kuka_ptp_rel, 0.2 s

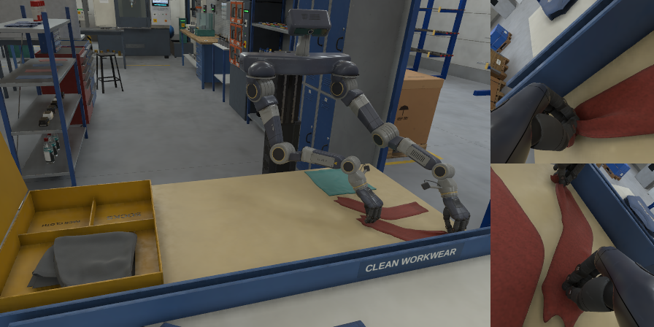R joints -27 37 -19 55 3 -54 15, 545 135 17, 0 1 -100, 86 50 0, 0, tips 14 49 122, 22 54 126, 4 53 126, -13 47 122, -27 49 110. L joints 26 58 -28 20 39 -41 -24, 700 388 17, 0 0 -100, -100 -1 0, 0, tips 15 -54 118, 19 -59 126, 3 -56 124, -12 -51 122, -28 -53 109. Torso joints 631. Base. Camera 1589 -740 809, -87 28 -41, 28 96 4

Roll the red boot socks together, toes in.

R: PTP_REL {A1 0.00, A2 0.04, A3 0.01, A4 0.15, A5 0.00, A6 -0.09, A7 0.03}
R: GRIP(0.3)
R: SET_thumb({thumb_x 0.4, thumb_y 3.8, thumb_z -0.5})
R: SET_index({index_x 0.1, index_y -2.0, index_z -0.6})
R: SET_middle({middle_x -0.1, middle_y -3.0, middle_z -0.4})
L: PTP_REL {A1 0.06, A2 -0.07, A3 -0.04, A4 0.20, A5 -0.07, A6 -0.09, A7 0.10}
L: SET_index({index_x -0.5, index_y 1.3, index_z -0.8})
